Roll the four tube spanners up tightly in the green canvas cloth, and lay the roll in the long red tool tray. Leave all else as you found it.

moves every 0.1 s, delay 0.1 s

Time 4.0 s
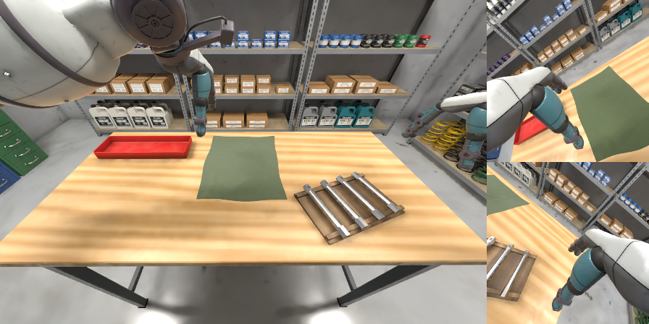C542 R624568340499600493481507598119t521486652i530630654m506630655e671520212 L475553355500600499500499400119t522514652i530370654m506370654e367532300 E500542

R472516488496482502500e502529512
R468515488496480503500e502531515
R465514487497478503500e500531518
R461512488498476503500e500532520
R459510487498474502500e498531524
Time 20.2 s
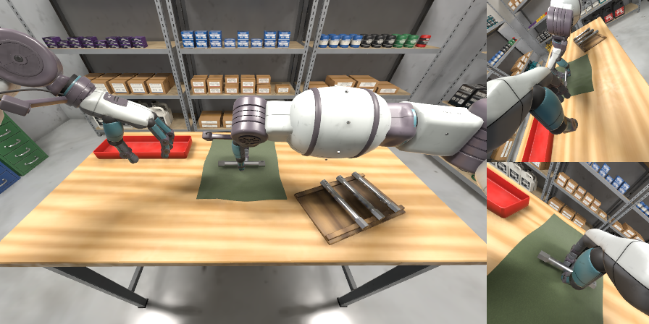C542 R498602362500600498500502600010t521541653i530571654m506572654e612543314 L436573339501600500406500466056t521480653i530404655m506404655e335544254 E500542

R500493500t500490501i500513500m500511500
R500488500500499501500t500490502i500511501m500508501
R500482500500494501500t500496501i500504501e505489497
R501479499500489500500m500501500e511486494
R505479497500484500500i500499500e518487489
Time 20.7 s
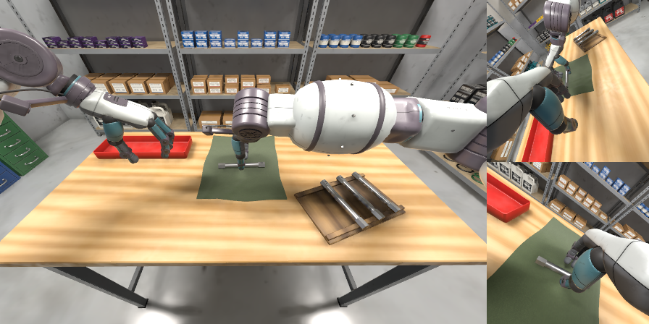C542 R498597362499600498497502600034t521530654i530586655m505584655e613540313 L436573339501600500406500466056t521480653i530404655m506404655e335544254 E500542

R511481494500482500500t500501500
R520487489500481500500
R526492485500481501500
R530496483500481501500
R530496483500481500500e539498467
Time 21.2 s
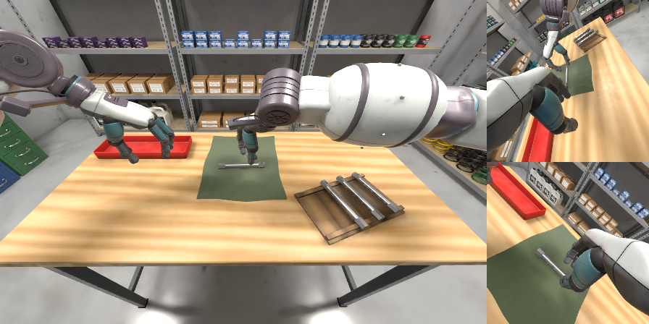C542 R504589359501600499469501595033t521531654i530585655m505584654e626536304 L436573339501600500406501465056t521480653i530404655m506404655e335544254 E500542

R530497483499480500500e536497466
R530496483499480500500e533499466
R530496483499481500500e531500466
R530497483499481500500e529499466
R530496483499481501500
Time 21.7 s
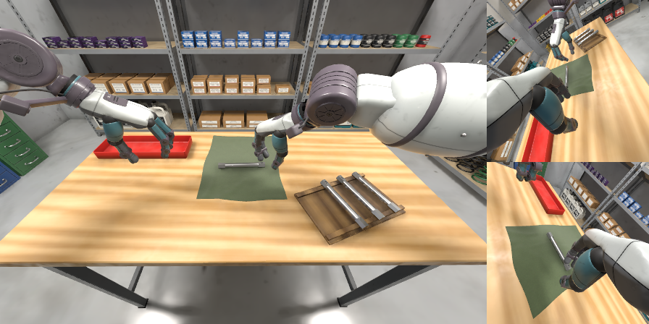C542 R521587349501600499435501576033t521532654i530585655m505584654e644536287 L436573339501600500406501466056t521480653i530404655m506404655e335544254 E500542

R530496483499481500500
R531497483499481500500
R530497483499481500500
R530497483499481500500
R530497483499480500500
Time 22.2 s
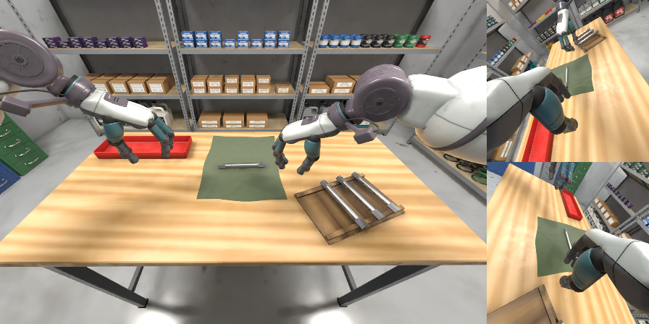C542 R536585340501600500413501549033t521532654i530585655m505584654e656537270 L436573339501600500406501465056t521480653i530404655m506404655e335544254 E500542

R531497483499480500500
R531497483499481499500e509499480
R530497483499481499500e508498482
R530496483499481499500e507499483
R530497483498480499500e507499484
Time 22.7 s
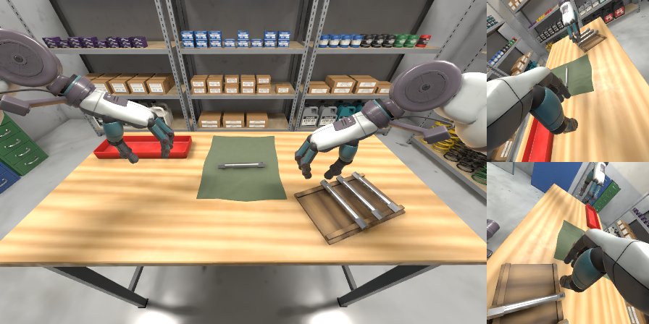C542 R552583331501600501401501515033t521532654i530585655m505584654e662537257 L436573339501600500406501465056t521480653i530404655m506404655e335544254 E500542

R530497483498480499500e506501486
R528500484499481499500e504502489
R524504486499483499500e502502493
R515512491499485499500e501502498
R508520495498487499500
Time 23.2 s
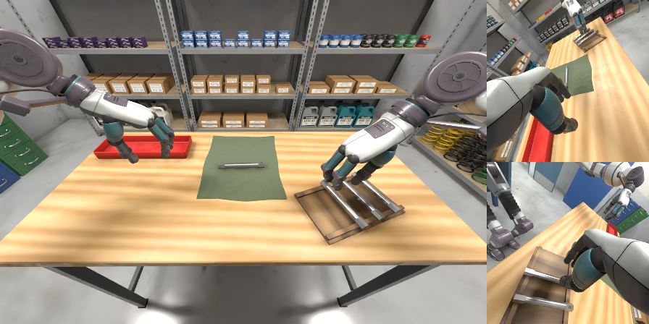C542 R567582322501600501402501481033t521532654i530585655m505584654e665538249 L436573339501600500406501465056t521480653i530404655m506404655e335544254 E500542

R503522499499490499500
R501519500499493499500
R500511500500496499500
hold
hold
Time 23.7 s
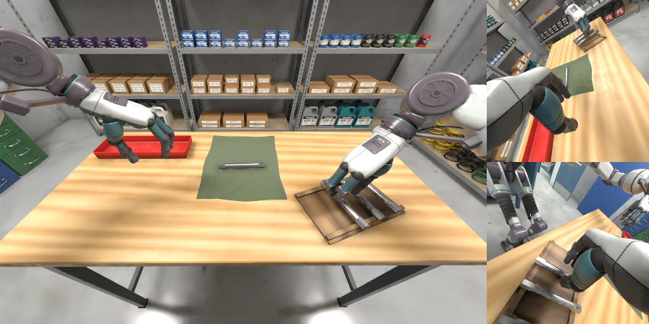C542 R569591321502600500406502466033t521532654i530585655m505584654e664540251 L436573339500600500406500466056t521480653i530404655m506404655e335544254 E500542

hold
R500507500
R500514500
R500517500
R500515500
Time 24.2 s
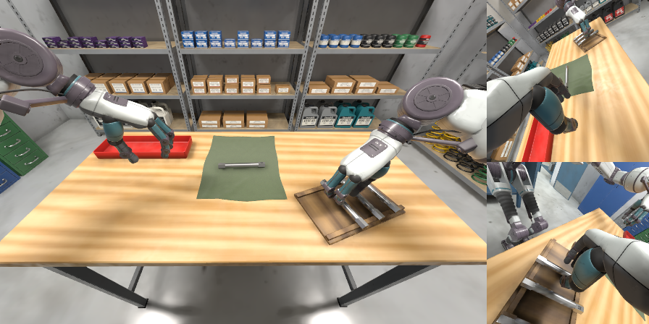C542 R569594321502600501406502465033t521532654i530585655m505584654e665541251 L436573339501600500406500466056t521480653i530404655m506404655e335544254 E500542

R500512500
R500509500
hold
hold
hold
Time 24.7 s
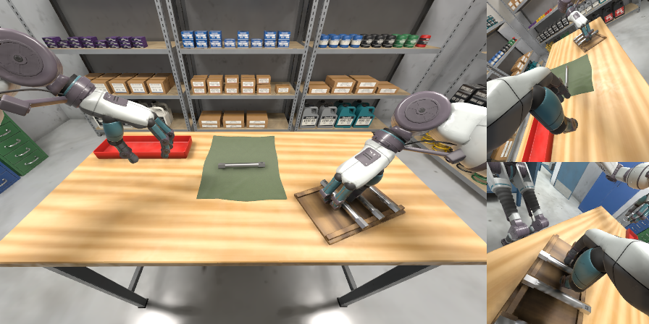C542 R569599321502600500406502465033t521532654i530585655m505584654e664542251 L436573339501600500406500466056t521480653i530404655m506404655e335544254 E500542

Rt500505500i500496500m500497501
Rt500506500i500494500m500496501
Rt500506500i500494500m500495500
Rt500506500i500494500m500494500
Rt500505500i500494500m500494500
Rt500505500i500494500m500494500
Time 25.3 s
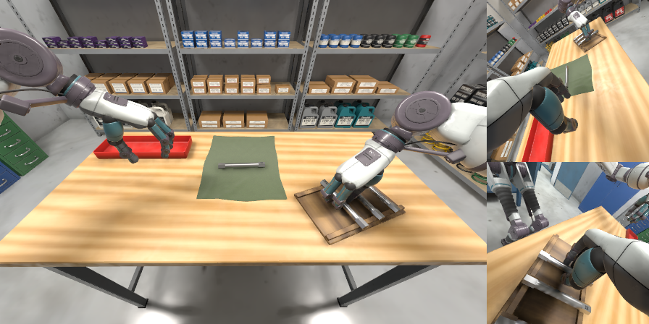C542 R569599321502600501406502465020t521538654i530578655m505579655e664542251 L436573339501600500406500466056t521480653i530404655m506404655e335544254 E500542

Rt500505500i500493500m500494500
Rt500504499i500497499m500498499
Rt501511496i500493497m501497498
R500501500t502518494i500490496m501496497
Rt502519494i500488496m501495498
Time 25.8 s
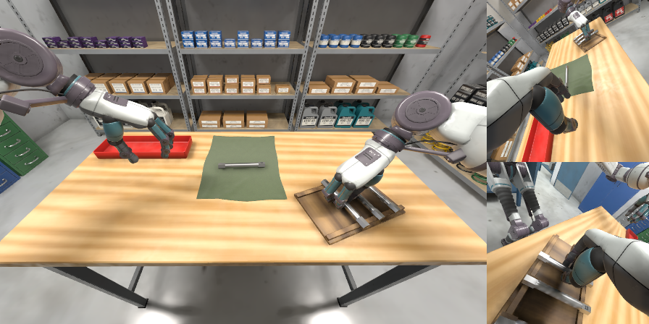C542 R569599321502600501406502465013t521540654i530574655m505574655e664542251 L436573339501600500406500466056t521480653i530404655m506404655e335544254 E500542

Rt501519494m500494498
hold
hold
R500489500499502500500t502518494
R499477500499505500500
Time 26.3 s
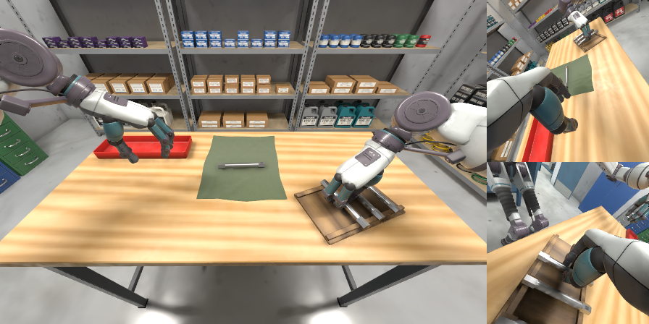C542 R569599321502600501406502465011t521542653i530573655m506574655e664542251 L436573339501600500406500466056t521480653i530404655m506404655e335544254 E500542

R497467502499509499500e501489498
R494465504499511498500e500487501
R486474509498515497500
R478488514497517497500
R474497518497518497500
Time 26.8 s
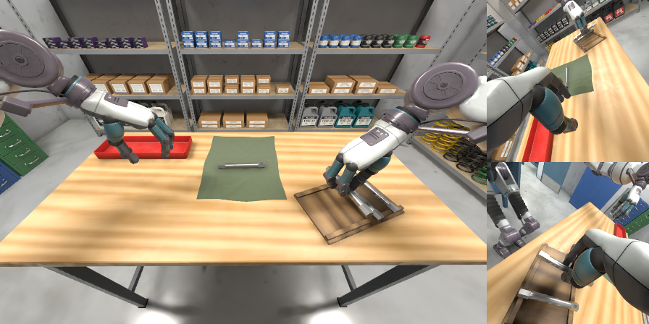C542 R566586323505600498402504482011t522543653i530573655m506574655e664538253 L436573339500600500406500466056t521480653i530404655m506404655e335544254 E500542

R473499519498519497500
R473499519499519497500
R472499518499519497500e489494523
R472500519498519497500
R473500519498519497500
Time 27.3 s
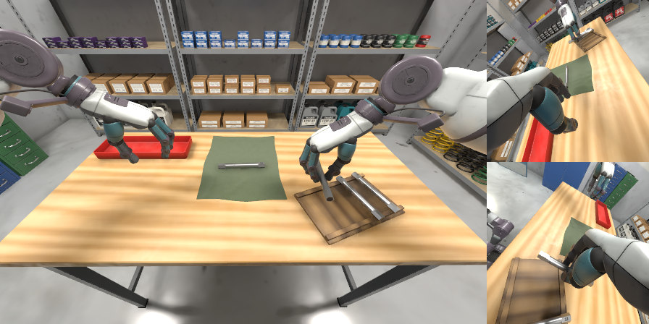C542 R552585332509599491402510516011t522543653i530573655m506574655e659537265 L436573339500600500406500466056t521480653i530404655m506404655e335544254 E500542

R473500519499519497500
R473500518499519497500
R472500518498518497500
R472500519498518497500e481492527
R472501519499519497500e480489526
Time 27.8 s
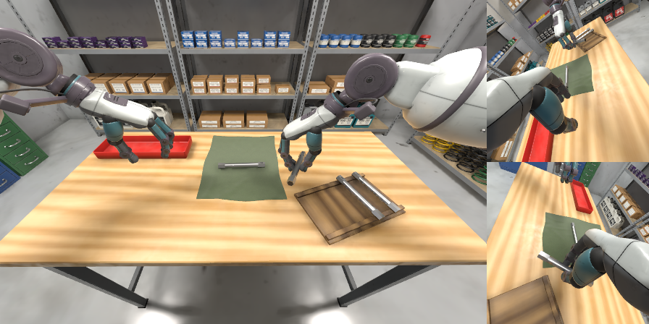C542 R539584341510598484412517545011t522543653i530573655m506574655e650534279 L436573339500600500406500466056t521480653i530404655m506404655e335544254 E500542

R473500519499519497500e478489526
R473500518498519497500
R473500519498519497500
R473501519499518496500
R473500519499518496500
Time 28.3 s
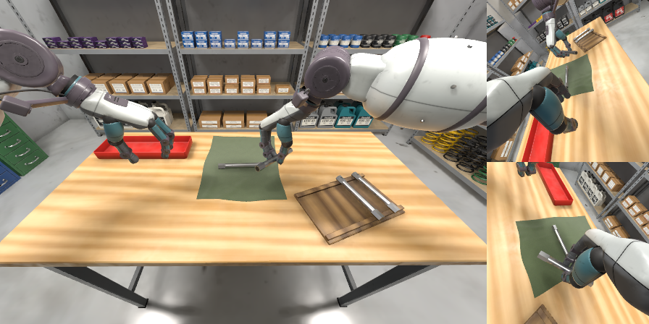C542 R523585351509596475436525573011t522543653i530573655m506574655e637530294 L436573339500600500406500466056t521480653i530404655m506404655e335544254 E500542

R473500518498519496500e469489526
R473500518498519497500e467487525
R473500518499518497500
R474501518498518496500
R474502518498518496500
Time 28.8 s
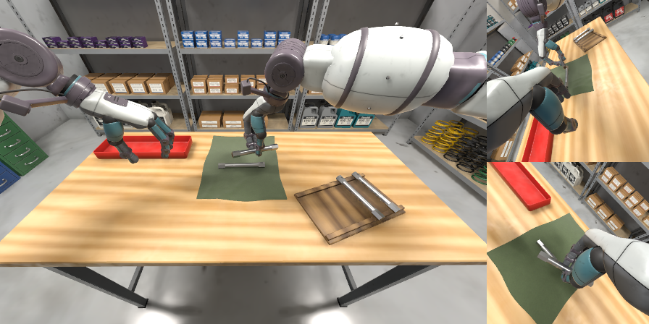C542 R509585361505595469465531589011t522543653i530573655m506574655e621524307 L436573339500600500406500466056t521480653i530404655m506404655e335544254 E500542

R476504517499518497500
R483513512499515497500
R490522506499511498500e484504509
R496527503500508499500
R499526501500506499500
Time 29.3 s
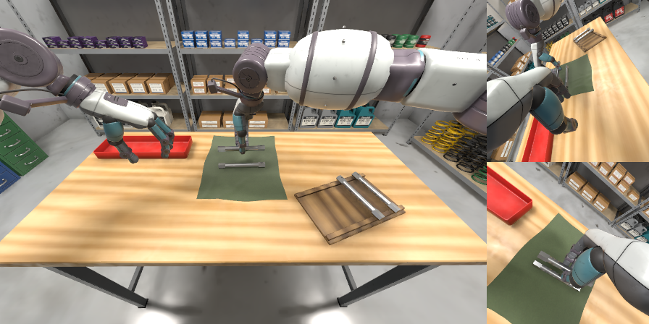C542 R498590368501593464494536593011t522543653i530573655m506574655e606524316 L436573339500600500406500466056t521480653i530404655m506404655e335544254 E500542

R500522500
R500515500500502499500
hold
hold
hold
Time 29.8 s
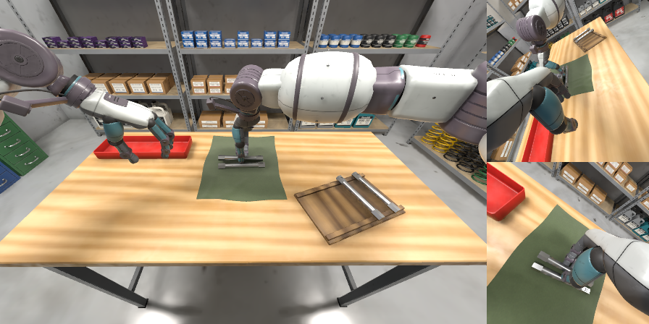C542 R498600368500593464501536593011t522543653i530573655m506574655e604528317 L436573339500600500406500466056t521480653i530404655m506404655e335544254 E500542

hold
R500501500t501509498i499494498m500497499
Rt501500500i500499500m500499500
Rt500499500i500501500m500501500
hold
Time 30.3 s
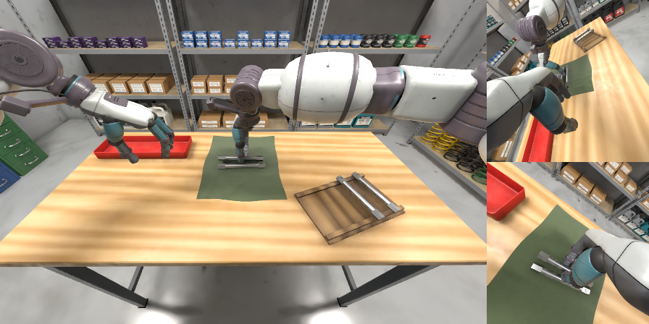C542 R498600368500593464500536593012t522542653i530574655m506574655e604529317 L436573339501600500406500465056t521480653i530404655m506404655e335544254 E500542

Rt500500499i500501500m500502500
Rt500499500i500501500
Rt500495500i500505500m500505500
Rt500492500i500508499m500507499
Rt500492500i500508500m500507500
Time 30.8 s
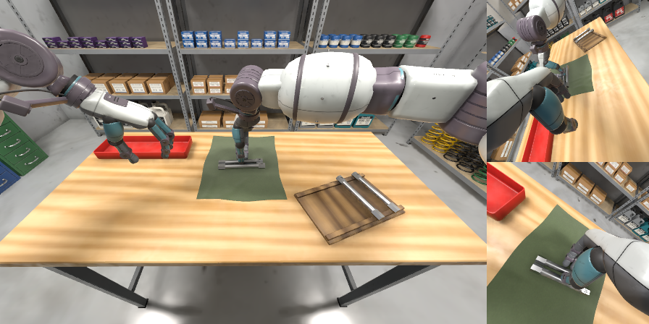C542 R498600368500593464500536593017t522539653i530576655m506577655e604529317 L436573339501600500406500466056t521480653i530404655m506404655e335544254 E500542

Ri500505500
Rm500502500
hold
R500499501
R500499502
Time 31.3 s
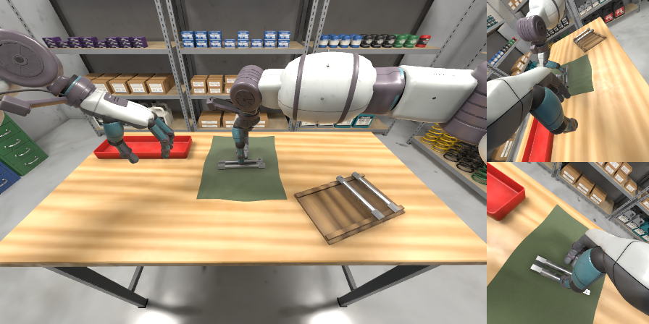C542 R498600368500593464500536593032t522532653i530584655m506584654e604529317 L436573339501600500406500466056t521480653i530404655m506404655e335544254 E500542

R500496503
R500491503
R500485502500497501500e503492498
R500481500501492502500e504490497
R503480498502487502500
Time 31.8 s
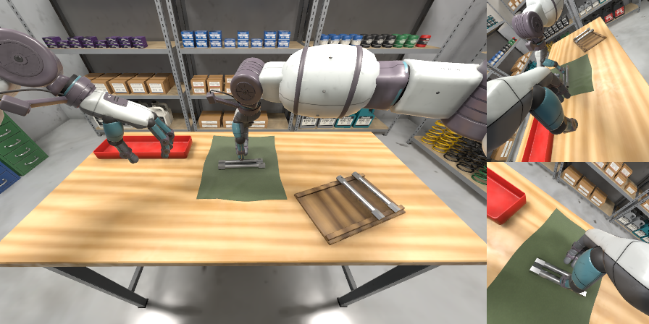C542 R498595369500593464497536593032t522532653i530584655m506584654e604527317 L436573339501600500406500466056t521480653i530404655m506404655e335544254 E500542

R507479496502484503500
R515484492502483503500
R523489488502483504500
R530495485502482504500e537503477
R533497483502482503500
